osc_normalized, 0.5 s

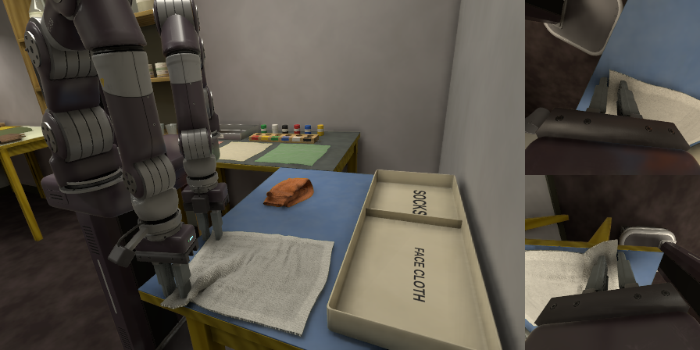R 295 -246 815, 1 0 -100, -97 -23 -1, 21. L 250 -67 815, 1 0 -100, 95 30 1, 21. Base. Camera 657 -560 1188, -43 83 -35, 90 43 -9

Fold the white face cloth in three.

[0.041, 0.009, 0.002, 0.002, 0.007, 0.011, 0.83, 0.045, 0.013, -0.001, 0.007, -0.003, 0.000, 0.83, 0.000, 0.000, 0.000]
